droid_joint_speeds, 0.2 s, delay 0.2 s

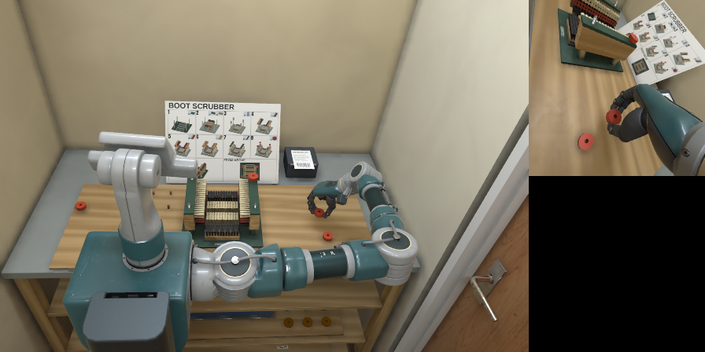R joints 106 87 -114 84 125 -63 -65, 468 -456 95, 0 0 -100, 63 78 0, 23, tips 15 28 124, 25 66 125, 7 66 125, -10 43 56, -22 42 51. Torso joints 683. Base. Camera -424 -153 996, 76 -9 -64, -6 -100 7

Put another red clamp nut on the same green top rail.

[0.50, -0.39, -0.30, 0.25, 0.28, -0.54, -0.48, 0.91, 0.001, 0.010, -0.005, 0.000, 0.000, 0.000, 0.000, 0.000, 0.000, 0.000, 0.000, 0.000, 0.000, 0.000, 0.000, 0.000, 0.000, 0.000, 0.00]
